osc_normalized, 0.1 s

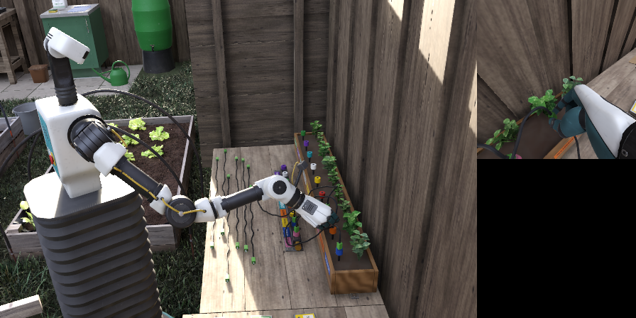R 620 -577 160, 69 8 -72, 10 -99 -1, 0, tips 15 36 124, 16 58 125, 7 45 62, -10 43 55, -22 42 51. Base. Camera -248 -1540 1066, 43 77 -47, 86 -51 -6

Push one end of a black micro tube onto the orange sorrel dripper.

[-0.001, 0.001, -0.019, 0.018, 0.009, 0.000, 1.00, 0.000, 0.000, 0.000, 0.000, 0.000, 0.000, 0.000, 0.000, 0.000, 0.000, 0.000, 0.000, 0.000, 0.000, 0.000, 0.000, 0.000, 0.000]
